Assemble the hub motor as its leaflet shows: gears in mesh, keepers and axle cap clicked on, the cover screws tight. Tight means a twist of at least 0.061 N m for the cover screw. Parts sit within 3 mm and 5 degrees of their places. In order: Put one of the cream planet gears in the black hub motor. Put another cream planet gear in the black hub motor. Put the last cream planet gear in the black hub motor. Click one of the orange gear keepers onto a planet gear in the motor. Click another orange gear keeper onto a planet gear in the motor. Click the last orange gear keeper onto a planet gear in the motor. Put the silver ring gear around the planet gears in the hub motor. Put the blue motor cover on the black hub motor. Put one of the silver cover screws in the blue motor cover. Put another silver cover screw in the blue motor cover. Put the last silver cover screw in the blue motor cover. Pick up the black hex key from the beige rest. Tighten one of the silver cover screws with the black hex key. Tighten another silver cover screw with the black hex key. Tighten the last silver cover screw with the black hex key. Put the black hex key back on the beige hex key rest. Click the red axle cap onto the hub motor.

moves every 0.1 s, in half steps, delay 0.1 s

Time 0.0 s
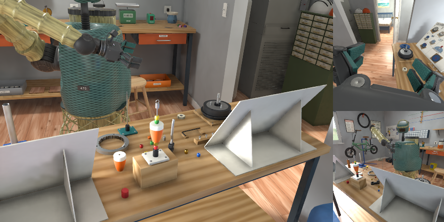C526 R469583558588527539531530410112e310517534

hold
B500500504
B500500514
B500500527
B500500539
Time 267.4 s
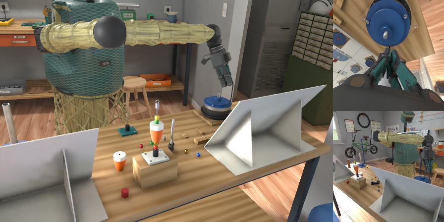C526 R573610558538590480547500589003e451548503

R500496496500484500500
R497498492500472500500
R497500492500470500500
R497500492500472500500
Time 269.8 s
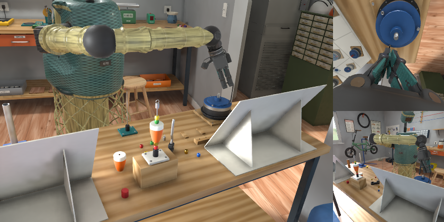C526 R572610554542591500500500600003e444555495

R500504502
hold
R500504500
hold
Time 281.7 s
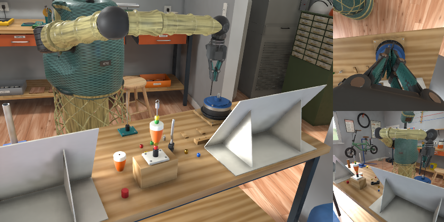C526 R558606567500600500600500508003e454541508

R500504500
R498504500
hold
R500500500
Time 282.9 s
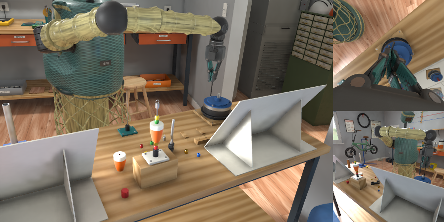C526 R557607567500600500589500455003e452537509

R495502506500602500500
R495502508500602500500
R497502508500602500500
R497502510500600502500
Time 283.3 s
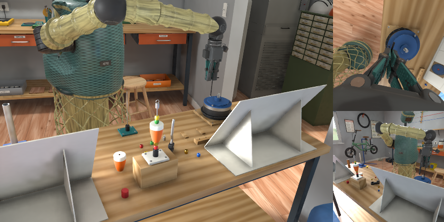C526 R555607568501600500531500405003e451529512

R499502510500602502500
R501504510500606502500
R503504508500606500500
R505504508500606500500e503456542
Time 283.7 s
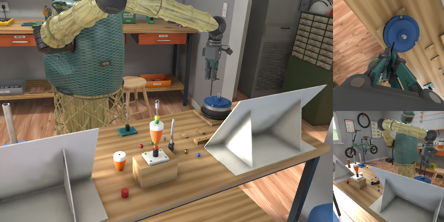C526 R555607570500600500445500416003e451520518

R507504507502606500500e504456546
R508504505500608500500
R510504503500608500500
R510504501500606500500
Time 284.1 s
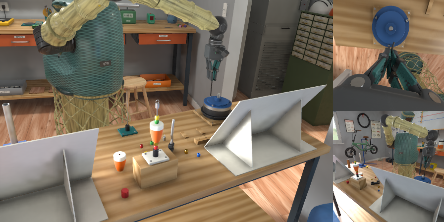C526 R557607572500600500401500483003e452510528

R510504499500606500500
R510504497500606500500
R508504497498578500500
R504504500498534500525
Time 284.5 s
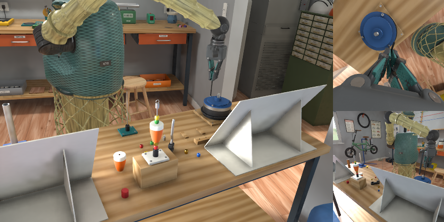C526 R559607571500600501419500558003e453503538

hold
R500504500500500500500
hold
hold
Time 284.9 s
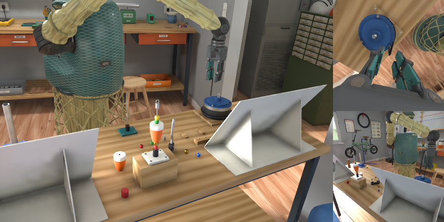C526 R559608571500600500424500565031e454502541

hold
R498496498500492500536
R493484493500454500500
R489474485500416500500
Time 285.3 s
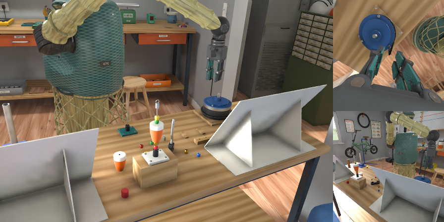C526 R559607571500600500419500559036e454502540

R493476487500398500500e488524447
R498482496500394500500
R500492504498394500500
R500498502498394500500
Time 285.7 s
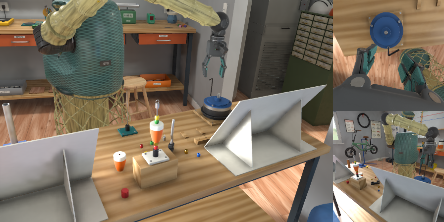C526 R558602569500600500401500485067e451507529

R500500498500396500500
R500500500500396500500
R500500502500394500500
R500500500498394502500
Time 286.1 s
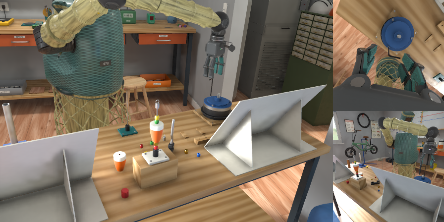C526 R558602569501600500435500424067e451517521

R500502500498396500500
R500502502500396500500
R500500500500394500500
R500500500500394500500
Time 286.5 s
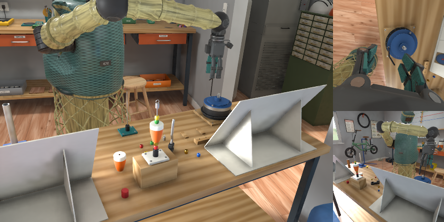C526 R558602569500600500510500401067e452526515

R500500500500396500500
R500500500498396500500
R500500500498396500500
R500500502498398500500
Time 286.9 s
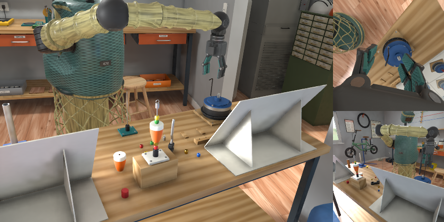C526 R558602569500600500585500447067e453534511

R500500502500400500500
R500500500500400500500
R500500500498400500500
R500500500498400500500
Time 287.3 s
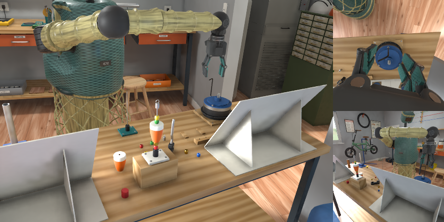C526 R558602569501600500598499522067e454541509

R500500502498400502500
R500500500498400500500
R500500502500400500500
R498500500500400500500
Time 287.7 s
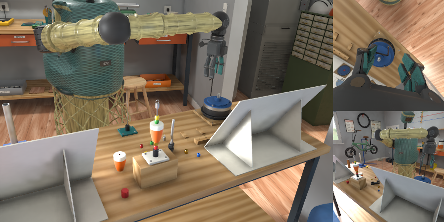C526 R558602569500600500555500584067e455546508

R500504500498400500500
R500514500498400500500
R500522502500418500500
R500522500500460500500
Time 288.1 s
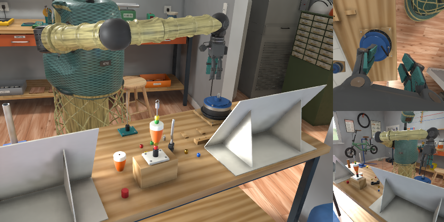C526 R558604569500600500483500598067e455551507

R500518500500490500460
R500508500500500500460
R500502500500500500460
hold
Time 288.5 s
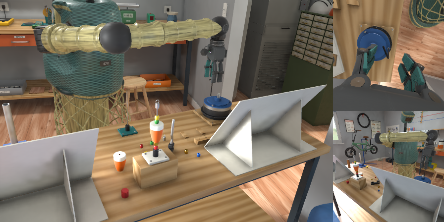C526 R558607569500600500473500596067e456554506

hold
R500500502500502500460
R500500502500502500469
hold
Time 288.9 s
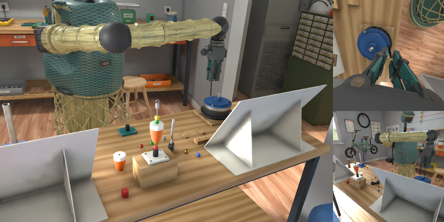C526 R558607569500600500473500596015e456554506

R498498500
hold
hold
hold
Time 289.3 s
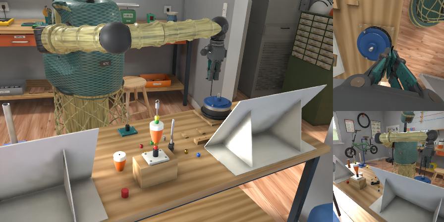C526 R558607569501600500473500596003e455554506

hold
hold
R500498500
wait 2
R510498503
R519498507498504500500
R516498505500524500500
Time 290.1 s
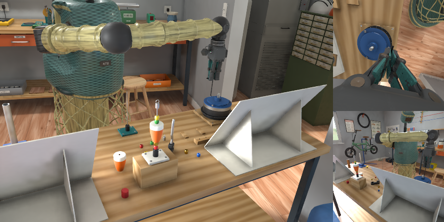C526 R559607569500600500473500596003e456554507

R506498498500550498500
R499500492502574498500
R499500490502592498500
R499500492500600500500
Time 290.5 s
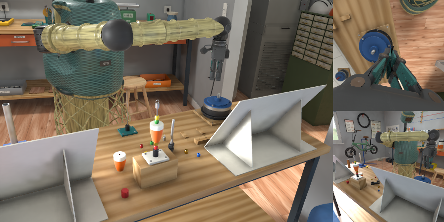C526 R561607569500600500517500598003e457552508

R497500492500602500500
R493502493500600500500
R491502493502600500500
R492502495500600500500
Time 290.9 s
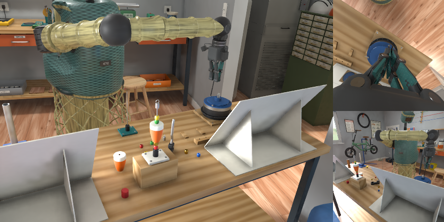C526 R560607567500600500575500566003e456547508

R492500497500602500500
R490502499500602500500e492480499
R490502501500600500500e492482499
R490500503500600500500
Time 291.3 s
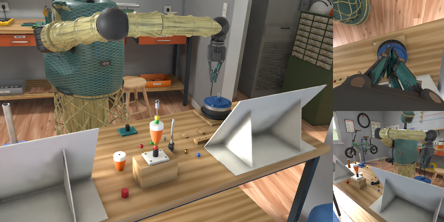C526 R557607566500600500599500484003e453542508

R490500505500602500500
R492500505500602500500
R495500506500600500500
R495500508500600500500
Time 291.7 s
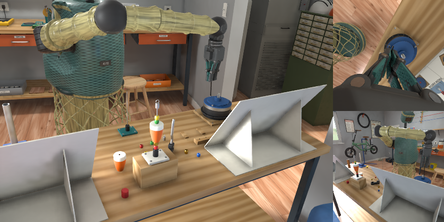C526 R556607567500600500567500425003e452536509

R497500508500602502500
R497500510500602502500
R499500510500600502500
R501502510500600500500
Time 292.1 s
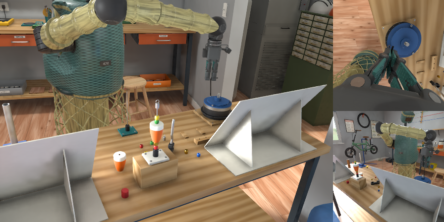C526 R555607569500600500485500401003e451528512

R503502510500604500500
R505502510500606500500
R507502507502606500500
R508502505502606500500
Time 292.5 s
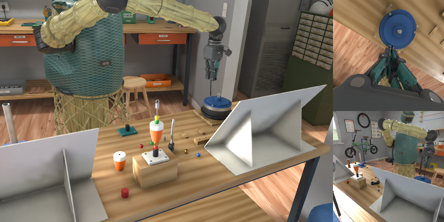C526 R556607571500600500419500442003e452520519

R510502503500606500500e506458546
R510502503500606500500e506456550
R510502501500604500500e504458550
R510502497500604500500
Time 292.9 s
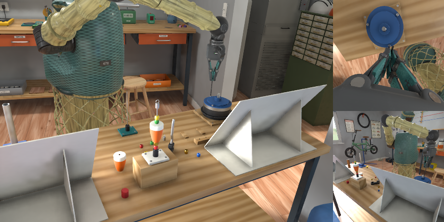C526 R558607572500600501402500519003e453511528

R510502495498606500500
R507502493498596500500
R504502496498556500500
R502502498500518502525
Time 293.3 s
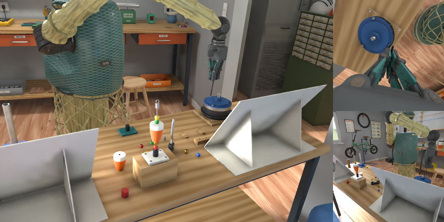C526 R560607571501600500439500580003e454503539

hold
hold
hold
hold
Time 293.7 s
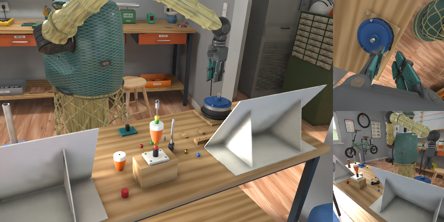C526 R560608571500600500442499581031e454503540

hold
hold
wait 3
R491486493500456500536
R483474487500410500500
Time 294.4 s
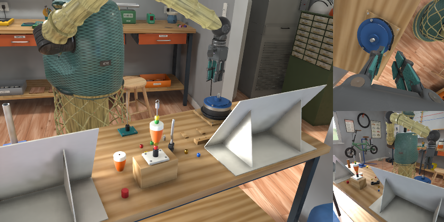C526 R560607571500600500438500578031e454503540

R487474489500396500500
R496484496500394500500
R502492502500394500500
R502498500500394500500
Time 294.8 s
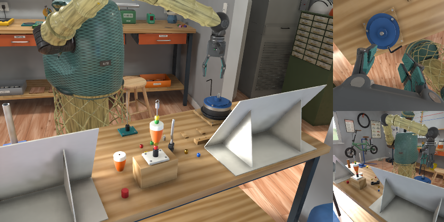C526 R558602569500600500400500510067e451508528

R500500498498396500500
R498500500498396500500
R500500502500394500500
R500500500500396500500
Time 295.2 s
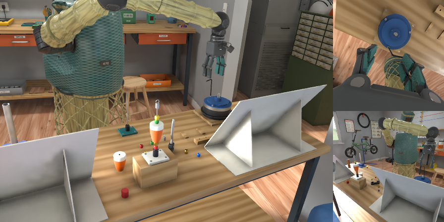C526 R558602569500600500424500435067e452518520

R500500500500396500500
R500500502500394500500
R500502502500394500500
R500500500498396500500
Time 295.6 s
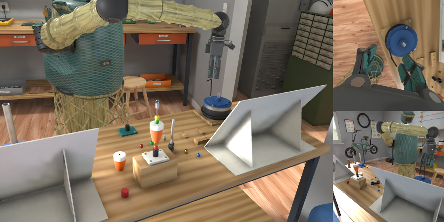C526 R558602569500600500496500400067e452527514

R500500500498398500500
R500500500500398500500
R500500500500400500500
R500500500498400500500
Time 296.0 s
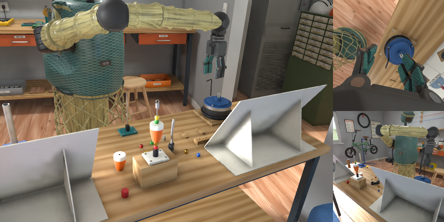C526 R558602569500600500568500427067e453535511

R498500502498400500500
R500500502500400500500
R500500500500400502500
R500500500498400500500
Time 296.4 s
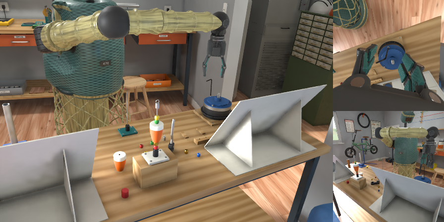C526 R558602569500600500600500495067e454541509

R500500502498400500500
R500500500498400500500
R500500500500400500500
R500502500500400500500
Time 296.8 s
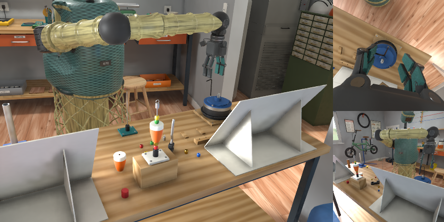C526 R558602569500600500575500566067e455546508

R500504500498400500500
R500512502498400500500
R500520502500416500500
R498522500500456500500
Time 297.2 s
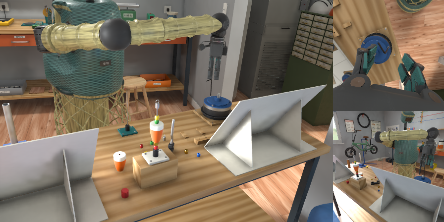C526 R558604569500600500509500600067e456551507

R498518500500488500460
R500510500500498500460
R500502500500500500460
R500500500500500500460
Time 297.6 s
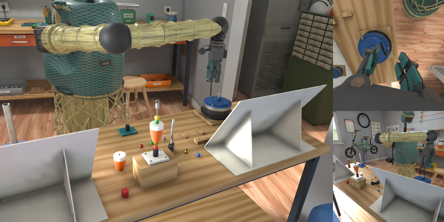C526 R558607569500600500497500600036e456554506

R500500500500500500474
hold
hold
hold
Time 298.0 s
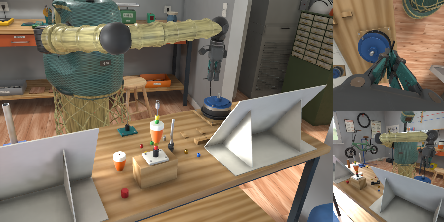C526 R558607569500600500497500600003e456554506

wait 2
R510500503
R520500502500504500500
R516500501500524500500
R506500496500550498500
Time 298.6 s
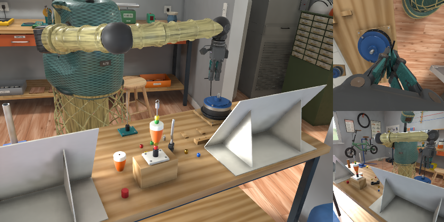C526 R560607569499600500498500600003e457554508

R499500492500574498500
R497502490500592498500
R495502490500600500500e492488495
R493502493500602500500e492488495
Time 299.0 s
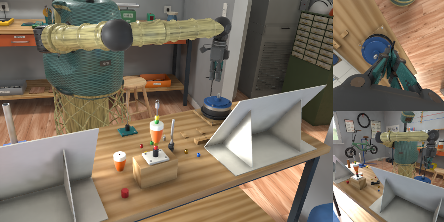C526 R560607568500600500549500587003e457551508

R491502493500602500500
R492502495500600500500
R492504499500600500500
R490504499500602500500
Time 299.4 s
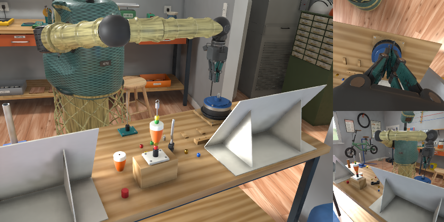C526 R559607566500600500596500527003e455547507

R490504501500602500500
R490504503500600500500
R492504505500600500500
R493504507500602502500
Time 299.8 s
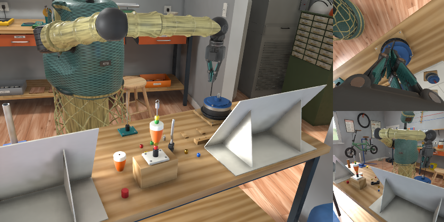C526 R557607567501600500588500452003e453541507

R493504507500602502500
R495504508500602500500
R497504508500602500500
R499504510500600502500
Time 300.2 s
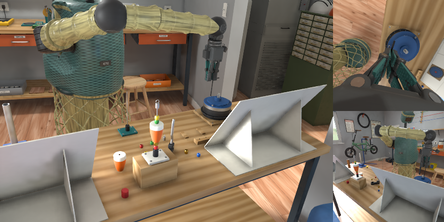C526 R555607568501600500537500407003e452534509

R501504510500600502500
R501504510500602502500
R503504510502602500500
R505504510502602500500
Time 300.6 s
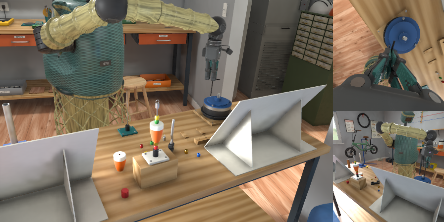C526 R555607570500600500452500412003e452526514

R507504507502602502500
R509504507500602502500
R510504505500600500500
R510504503500600500500
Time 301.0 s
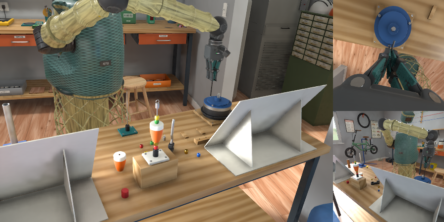C526 R557607572500600500404500472003e453518521

R510504499500602500500
R510504497500602500500
R508504495500602500500
R508504495500594500500
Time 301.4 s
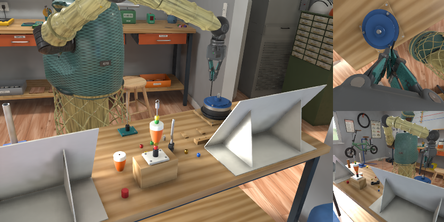C526 R559607572500600500412500547003e454511529

R506504498500558500500
R502504500498520500525
hold
hold
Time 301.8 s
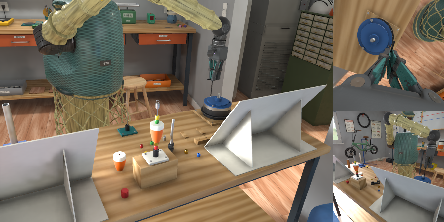C526 R560608571500600500442500581009e454506535

hold
hold
hold
R491486493500454500536
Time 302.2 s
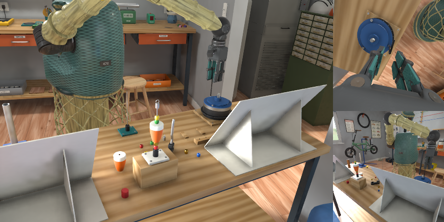C526 R560608571500600500442500581031e454506536

R483472487500410500500
R487474489500396500500
R498484496500394500500
R502494502500394502500
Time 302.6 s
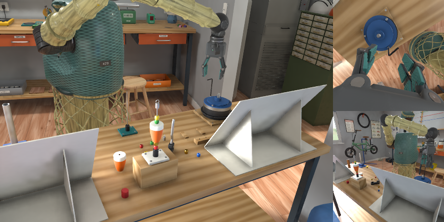C526 R558603569501600500405501530067e451510527

R500498502500394502500
R500500500500396500500
R500500500500396500500
R500500500498394500500
